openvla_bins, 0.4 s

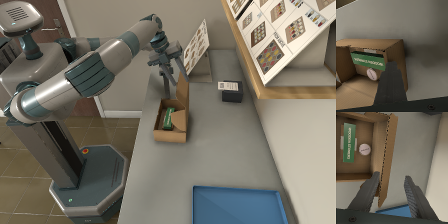R 54 -138 925, 46 69 56, 88 -24 -41, 51. L 0 -89 1200, 11 98 16, 14 -18 97, 0. Base. Camera 845, -5 -72 -69

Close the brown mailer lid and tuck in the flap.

152 129 125 136 87 171 102 128 128 128 128 128 128 0 128 128 128
